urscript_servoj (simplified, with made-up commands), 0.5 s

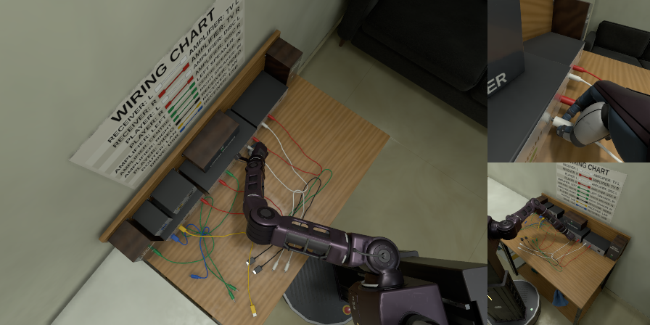R joints 90 19 135 86 -21 2 -31, 336 -605 41, 32 -35 -88, -73 -68 0, 1, tips 12 30 104, 13 49 105, 5 38 53, -9 36 47, -18 35 43. Torso joints 642. Base. Camera 410 -252 1240, -3 -24 -97, -99 13 0
servoj([1.5789, 0.3311, 2.3606, 1.4930, -0.3642, 0.0404, -0.5333])
rq_move(252)
set_thumb([0.012, 0.030, 0.104])
set_index([0.013, 0.049, 0.105])
set_middle([0.005, 0.038, 0.053])
set_ring([-0.009, 0.036, 0.047])
set_little([-0.018, 0.035, 0.043])
set_torso([0.642])
set_base([0.000, 0.000, 0.0000])

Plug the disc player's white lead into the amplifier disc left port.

servoj([1.5753, 0.3464, 2.3721, 1.4470, -0.3689, 0.0638, -0.5391])
rq_move(255)
set_thumb([0.020, 0.059, 0.089])
set_index([0.020, 0.018, 0.087])
set_ring([-0.009, 0.035, 0.048])
set_base([0.000, 0.000, 0.0003])
